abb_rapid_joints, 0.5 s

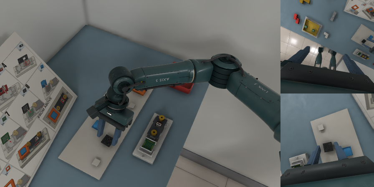R joints 71 53 -69 83 -85 76 -45, 544 -263 41, 13 39 -91, 95 -33 0, 45. L joints 135 11 -119 61 -44 97 -139, 507 88 328, 0 0 -100, 0 -100 0, 110. Torso joints 380. Base. Camera 393 62 739, 10 -59 -80, -98 -22 4
T_ROB_R: MoveAbsJ [70.5,53.0,-68.8,83.3,-85.4,76.5,-44.6], vmax, fine, tool0;
T_ROB_R: g_MoveTo 45.2;
T_ROB_L: MoveAbsJ [134.5,11.4,-119.4,61.4,-44.1,97.3,-138.6], vmax, fine, tool0;
T_ROB_L: g_MoveTo 110.0;
Set_torso [380.3];
Set_base [0.0,0.0,0.0];

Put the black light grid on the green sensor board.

T_ROB_R: MoveAbsJ [69.5,52.9,-69.7,82.9,-85.6,74.8,-45.6], vmax, fine, tool0;
